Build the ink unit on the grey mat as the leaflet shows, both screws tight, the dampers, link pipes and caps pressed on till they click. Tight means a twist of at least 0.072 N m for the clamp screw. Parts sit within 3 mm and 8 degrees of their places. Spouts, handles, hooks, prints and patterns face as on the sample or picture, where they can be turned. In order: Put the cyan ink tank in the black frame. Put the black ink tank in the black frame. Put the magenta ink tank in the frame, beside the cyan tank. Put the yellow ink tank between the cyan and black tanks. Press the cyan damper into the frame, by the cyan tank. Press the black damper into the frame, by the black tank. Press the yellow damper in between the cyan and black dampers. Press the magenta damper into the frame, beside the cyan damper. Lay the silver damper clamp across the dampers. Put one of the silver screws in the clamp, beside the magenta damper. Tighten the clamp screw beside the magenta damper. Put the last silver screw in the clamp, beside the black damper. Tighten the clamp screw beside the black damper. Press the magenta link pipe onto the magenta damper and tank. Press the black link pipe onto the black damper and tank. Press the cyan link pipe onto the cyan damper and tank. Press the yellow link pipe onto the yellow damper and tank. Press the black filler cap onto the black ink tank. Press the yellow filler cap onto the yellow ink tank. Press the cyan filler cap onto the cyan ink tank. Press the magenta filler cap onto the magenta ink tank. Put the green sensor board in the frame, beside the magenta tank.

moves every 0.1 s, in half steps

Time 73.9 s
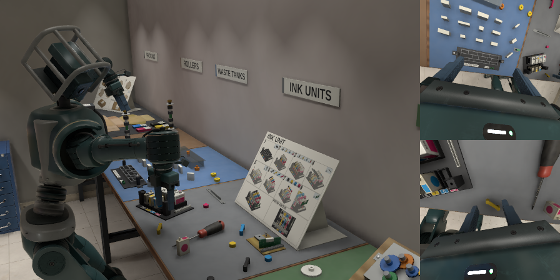C516 R458658604500600500566500425052e466584532 L403600743536593498538483409110e329600752

R529502426500580500500
R527502427498580501500
R529502426498580501500
R530502428497580499500
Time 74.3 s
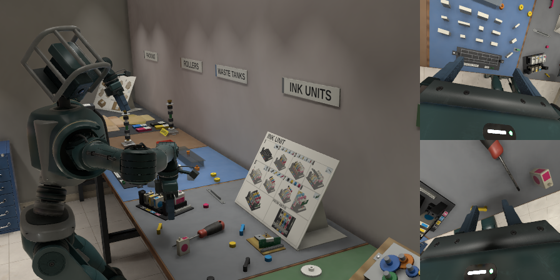C516 R464658588499600500512500401052e452591515 L403600743536593498538483409110e329600752

R529500426497580499500
R531502425497580499500
R531502425500578500500
R528502429500576500500
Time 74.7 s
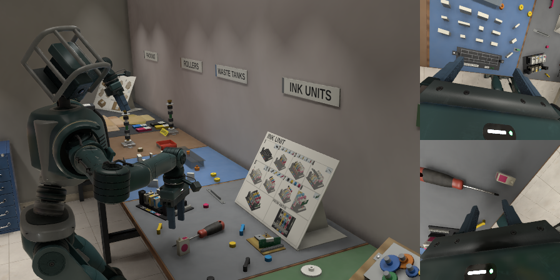C516 R470658572500600500455500411052e436598505 L403600743536593498538483409110e329600752

R526502434498572501500
R521502447497556499500e461520486
R514502463497540499500e474518492
R507500482500522500500
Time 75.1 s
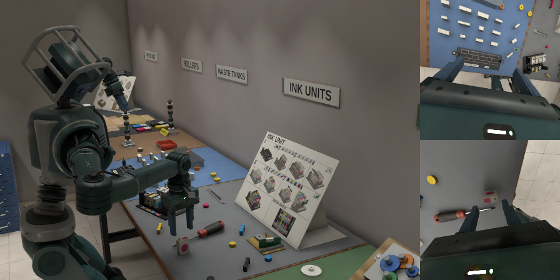C516 R475658561500600500422500438052e427603502 L403599743536593498538484409110e329600752

hold
hold
hold
hold
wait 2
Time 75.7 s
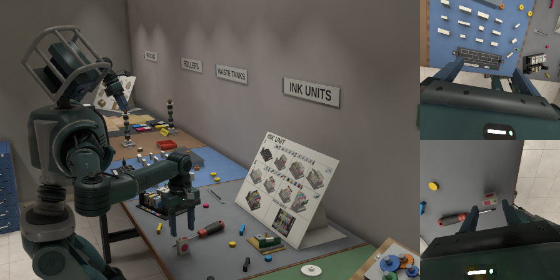C516 R475658560500600500420500441052e427603502 L403600743536593498538484409110e329600752

hold
R500512500500498500500
R499526498
R499538498
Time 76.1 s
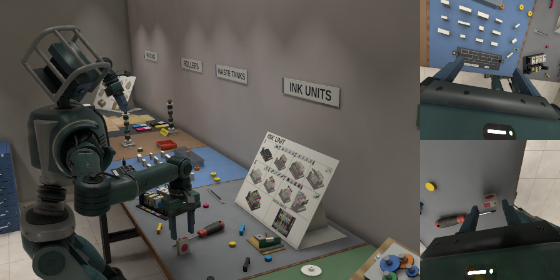C516 R475662560500600500420500440052e427603502 L403600743536593498538484409110e329600752

R499540498
R500534500
R500526500
hold
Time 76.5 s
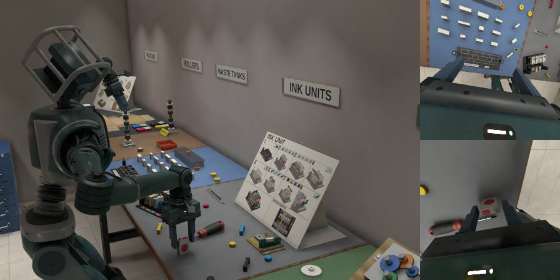C516 R475669560500600500420500440052e428602502 L403600743536593498538484409110e329600752

R500504500
hold
R500500500500500500473
hold
hold
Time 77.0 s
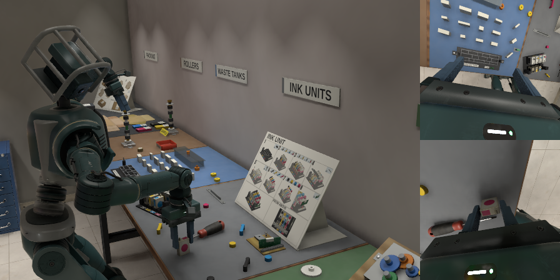C516 R475669560500600500420500440038e428602502 L403600743536593498538484409110e329600752

hold
hold
hold
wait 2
R500482500500490500500
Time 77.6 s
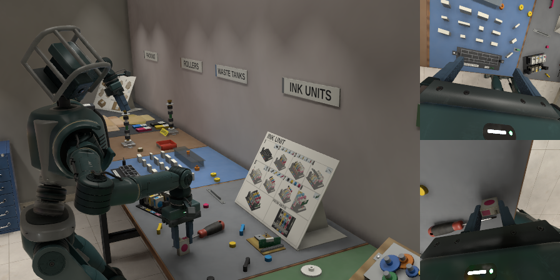C516 R475669559500600500421500439037e428602502 L403600743536593498538484409110e329600752

R499464503500476500500
R498446510500454500500
R495436518500434500500
R490434533500422500500
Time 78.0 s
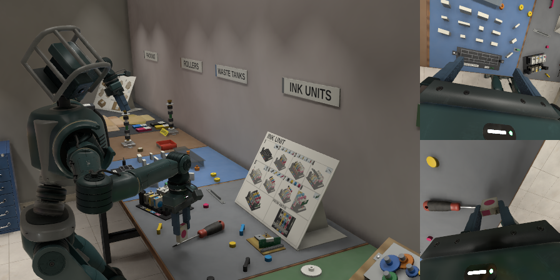C516 R474657562500600500449500414037e428602502 L403600743536593498538484409110e329600752

R486442548500418500500
R482458563500416500500
R478472571500418500500
R476484576501418502500
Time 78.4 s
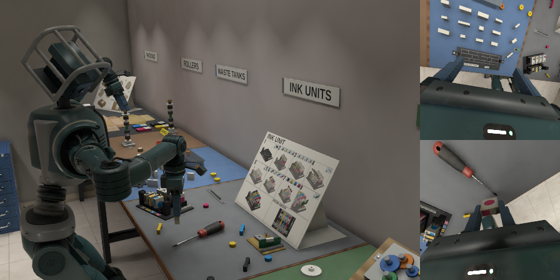C516 R470648576500600499508499400037e439596506 L403600743536593498538484409110e329600752

R475492577501418502500
R477498578502416499500
R477500578502416499500e569462557
R475500578501418502500e570456570
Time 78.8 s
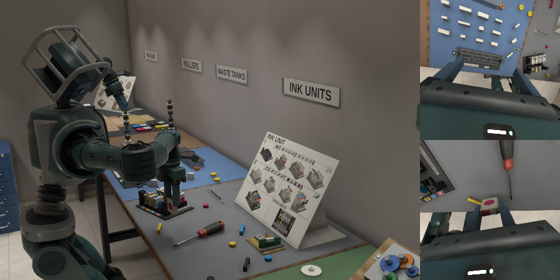C516 R465648593500600499564499423037e454589517 L403599743536593499538484409110e329600752

R477500578501418502500
R477500578500418500500
R477500578502418499500
R477500578503416501500
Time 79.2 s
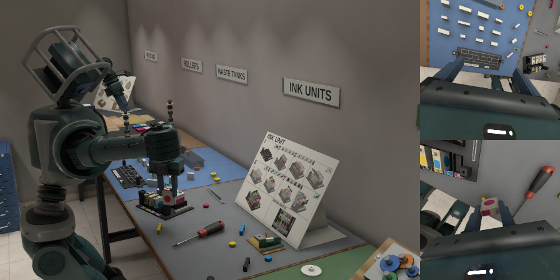C516 R460648609501600498597499474037e467582534 L403600743536593498538484409110e329600752

R477500578501416502500e543480588
R477502578500418500500e538482592
R477502578502418499500e530488589
R478504575502420499500
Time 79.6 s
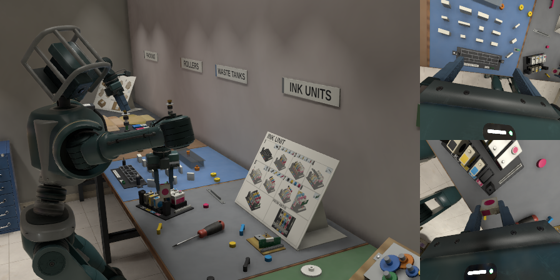C516 R455648626501600499594499535037e476579554 L403600743536593498538484409110e329600752

R480508568502426499500
R486512552502440499500
R491514534500458500500
R496510517500476500500
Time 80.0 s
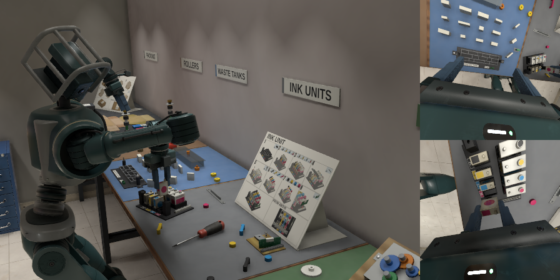C516 R452651636502600499573499568037e479580568 L403600743536593498538484409110e329600752

R498504505
hold
hold
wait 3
R501500497
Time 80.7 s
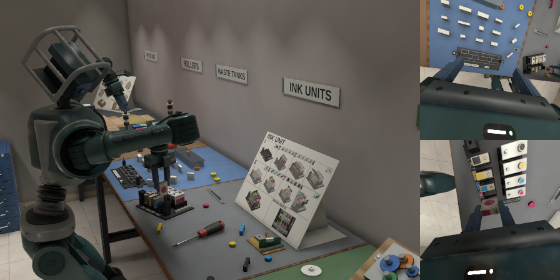C516 R452651636502600499572499569037e479580569 L403600743536593498538484409110e329600752

hold
hold
hold
R500518500
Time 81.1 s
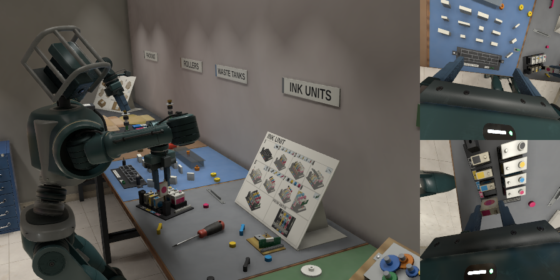C516 R452651636502600499572499569037e479580568 L403600743536593498538484409110e329600752

R500540500
R500552500
R500550500e505522507
R500540500e503516507
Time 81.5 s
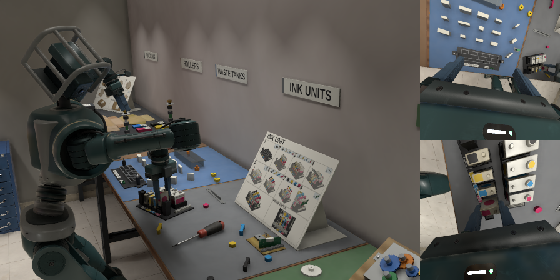C516 R452661636502600499572499569037e480585570 L403600743536593498538484409110e329600752

R499530498e501512508
R500526500
R502524499
R500522500
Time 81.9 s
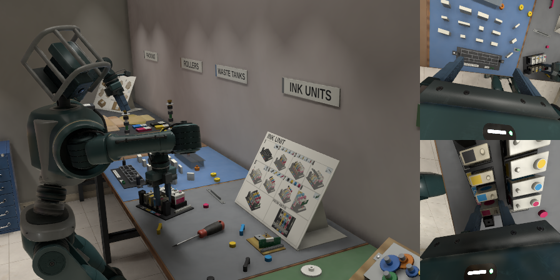C516 R452667636502600499572499569037e480588571 L403600743536593498538484409110e329600752

R499520498
R499522498
R498528496
hold
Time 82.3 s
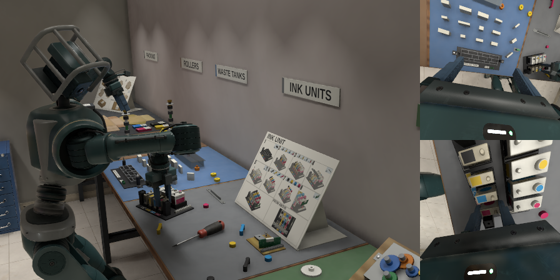C516 R452667636502600499572499569037e480589571 L403600743537593498538484409110e329600752

hold
R501514497
R500502500
R500500500
hold
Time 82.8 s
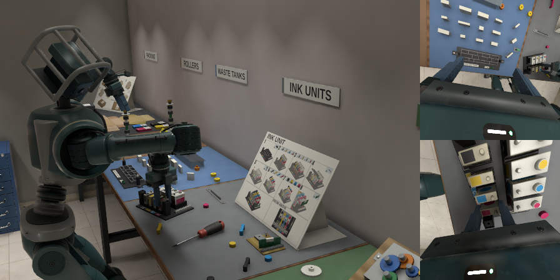C516 R452667636502600499572499569037e480589571 L403600743536593498538484409110e329600752

hold
hold
R500500500500500500510
R500500500500500500508
hold
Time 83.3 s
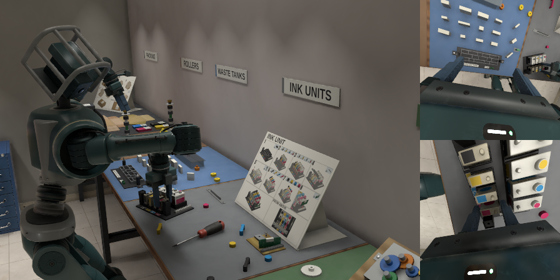C516 R452667636502600499572499569045e480589571 L403599743536593498538484409110e329600752

hold
R500496500
R500482500
R503464501
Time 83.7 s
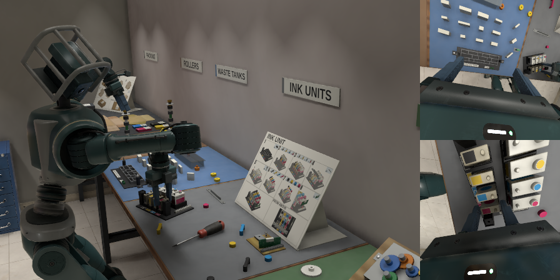C516 R452665636502600499572499569045e480588571 L403600743536593498538484409110e329600752

R516452512500504500500
R535450526500508500500
R558466542500512500500
R574484555500516500500
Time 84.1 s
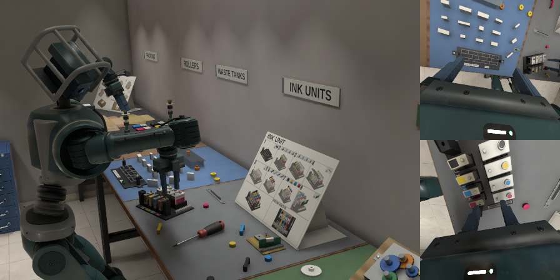C516 R461656643502600499577499564045e480584572 L403599743536593498538484409110e329600752

R582496562501518502500e501502541
R583498564501518502471
R585500563502518499500
R584502562502516499500
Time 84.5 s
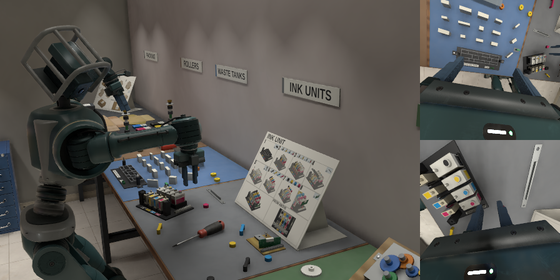C516 R479656656500600499584500553026e480585581 L403600743536593498538484409110e329600752

R584504562502516499500
R582510562502518499500
R576520558500518500500
R566530550499516498500
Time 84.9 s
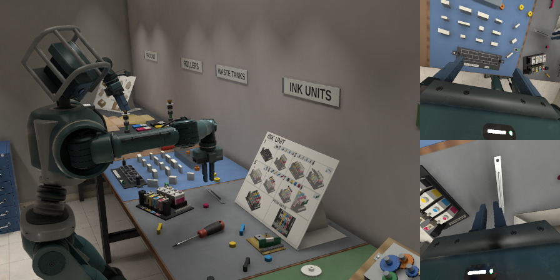C516 R495658668499600499591501542016e478590595 L403600743536593498538484409110e329600752

R545536533501512497500
R522538516501508497500
R509526505
hold
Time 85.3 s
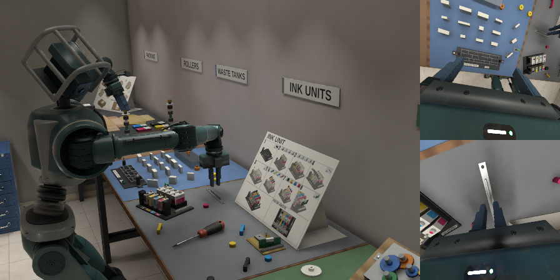C516 R500664672500600500593500538016e476596602 L403600743536593498538484409110e329600752

R500500500502500499500
hold
hold
R501514502
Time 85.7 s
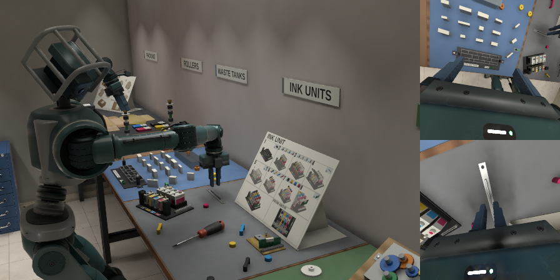C516 R500665672500600500593500538016e476596601 L403600743536593498538484409110e329600752

R501528502
R500538500
R500540500
R500536500
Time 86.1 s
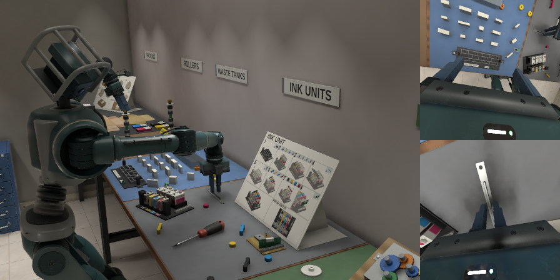C516 R500672672500600500593500538016e476599603 L403600743536593498538484409110e329600752

R500526500
R500512500
hold
hold
R500500500500500500484
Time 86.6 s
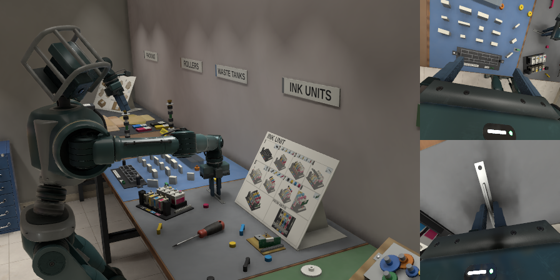C516 R500675672500600500593500538016e475601603 L403600743536593498538484409110e329600752

hold
hold
hold
hold
hold
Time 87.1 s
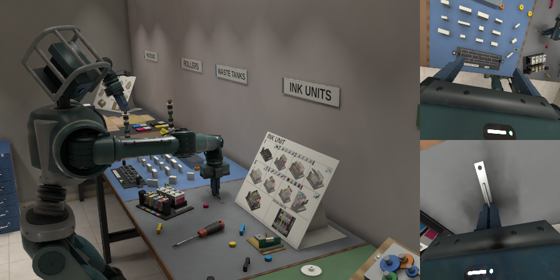C516 R500675672500600500593500538003e475601603 L403600743536593498538484409110e329600752

R500480500500498500500
R497458499500496500500
R486432493500492500500
R469420483500488500500
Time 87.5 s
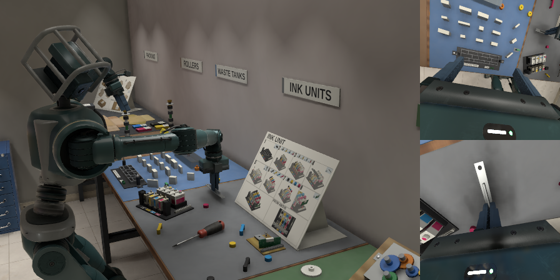C516 R499667671500600500591500541003e476597601 L403600743536593498538484409110e329600752

R445426469500486500500e513444451
R423444459500484500500e512450447
R409468452498484501500e508462444
R404486450499484503500
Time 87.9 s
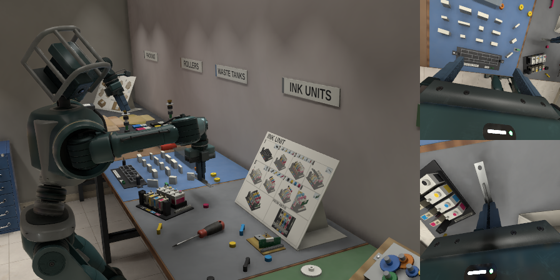C516 R484655664501600501586499551003e479586589 L403600743536593498538483409110e329600752

R401496449499484503500
R401500447499484503500
R401500447498484501500
R401502449500486500500
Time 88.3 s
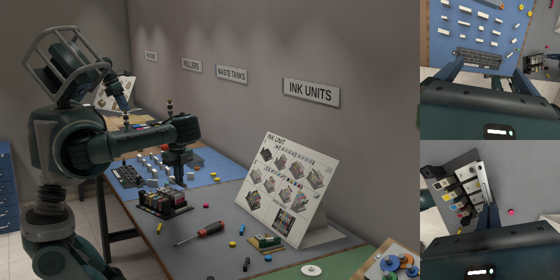C516 R464654653501600500580499561003e479584581 L403600743536593498538483409110e329600752

R405504452501486502500
R412508453499486503500e498490495
R432512464498488501500e499494503
R455516478500492500500e501506506
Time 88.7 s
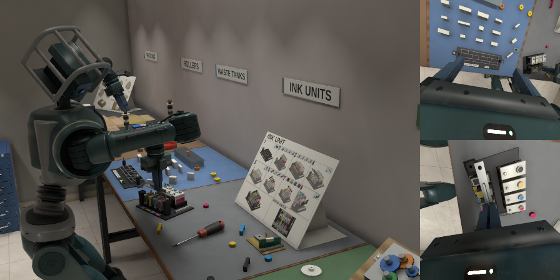C516 R446656643501600501573499568003e479582579 L403600743536593498538484409110e329600752

R478512490e500504504
R492504497e499500503
hold
hold
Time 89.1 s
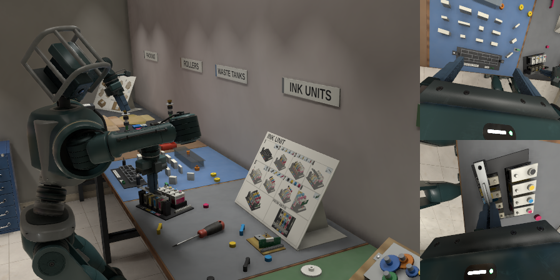C516 R443657642501600501572499569003e479583579 L403600743536593498538484409110e329600752

R502508499500498500500
R500516500
R500520500
R500516500
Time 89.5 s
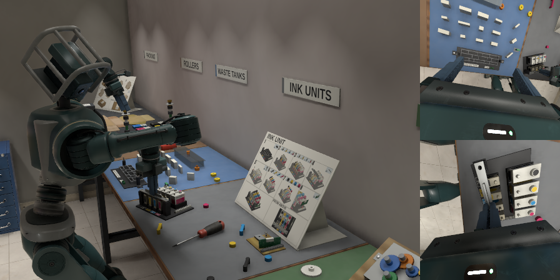C516 R443660642501600501572499570003e480584580 L403600743536593498538484409110e329600752

R500510500
hold
hold
R500502500500500500510
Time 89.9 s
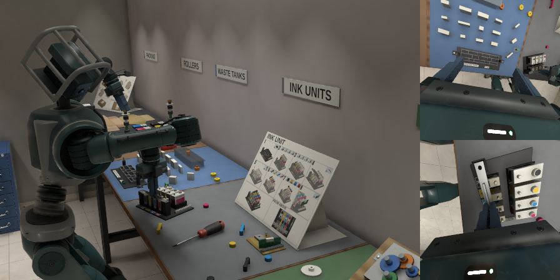C516 R443661642501600501572499570003e480585580 L403600743536593498538484409110e329600752

R500502500500500500509
hold
hold
R502490499
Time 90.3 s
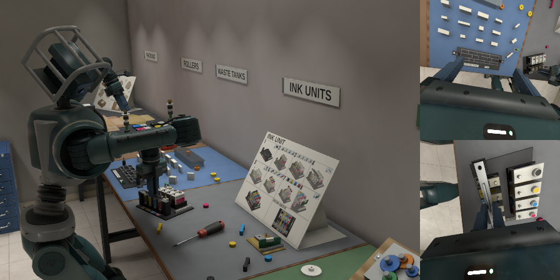C516 R443661642501600501572499570012e480585580 L403600743536593498538484409110e329600752

R507474497
R527470482500502500500
R555480461500504500500
R578494444500506500500
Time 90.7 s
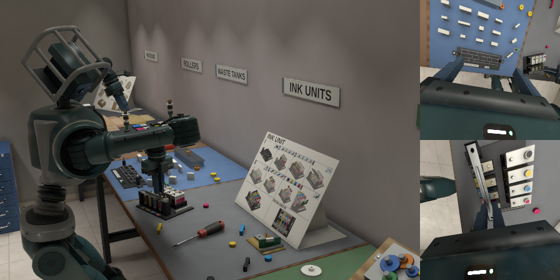C516 R451656637501600501573499568012e479583572 L403600743536593498538483409110e329600752

R588500437500508500500
R590504437500508500508
R590506437498506501500e479504417
R592508436498506501500
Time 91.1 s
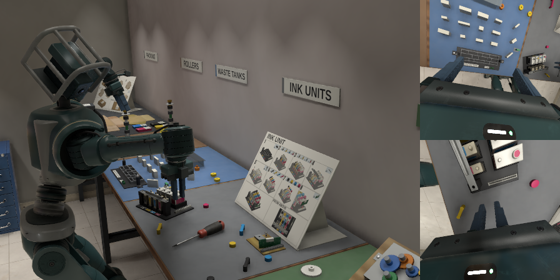C516 R470657623500600501576500564020e476585551 L403599743536593498538483409110e329600752

R591506438499508498500
R590506437499508498500
R590504437500508500500
R590506437500506500500
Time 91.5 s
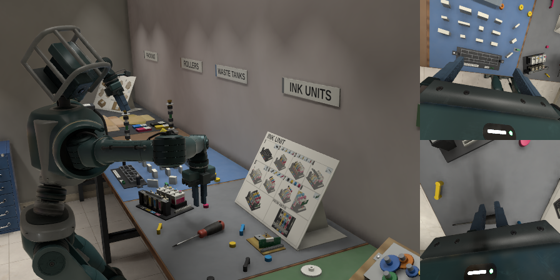C516 R489658609500600501580500560020e471587539 L403600743536593498538483409110e329600752

R592506436499506498500
R592506436499508498500e490504482
R592506436499508498500e493500488
R590506437499506498500
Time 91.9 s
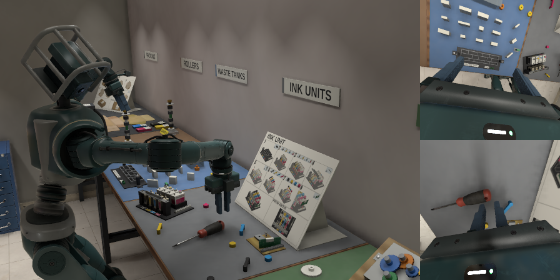C516 R509660595500600500583500556020e468589534 L403600743536593498538484409110e329600752

R590506437499506498500
R591504438500508500500
R590506437500508500500
R588506437499506498500
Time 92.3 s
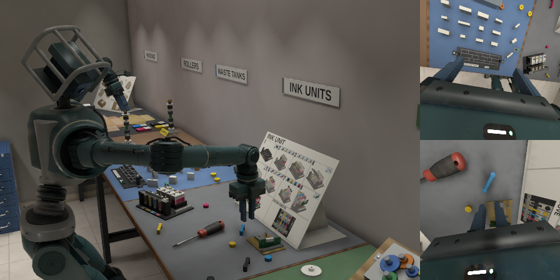C516 R528661581499600501586500551020e470591535 L403600743536593498538484409110e329600752

R587506440499506498500
R576504449499506498500
R557504462
R535502476499502498500
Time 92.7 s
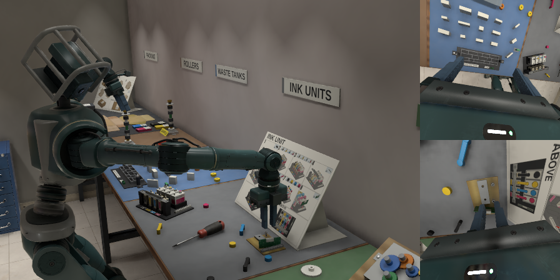C516 R542662571500600501588500548020e473593542 L403600743536593498538484409110e329600752

hold
R504500498
hold
hold
R503514501
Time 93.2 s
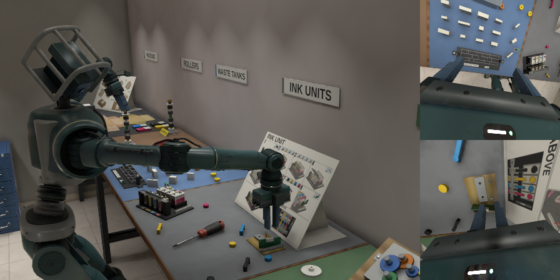C516 R543662571500600500588500548020e474594544 L403600743536593498538484409110e329600752

R503528501
R503540503
R505542502500502500500
R503536501
